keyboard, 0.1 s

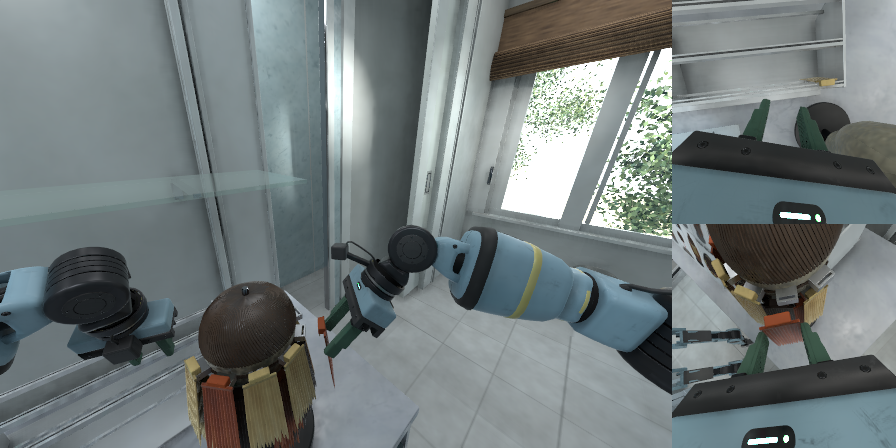R -8 319 302, -61 79 -8, -12 0 99, 46. L -335 361 304, -14 94 32, 92 0 39, 39. Base. Camera 597, 0 34 94, 100 0 0

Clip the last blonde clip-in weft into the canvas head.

R> a5 f2 w2 e1 x12 L> d6 f4 w12 k2 q3 l1
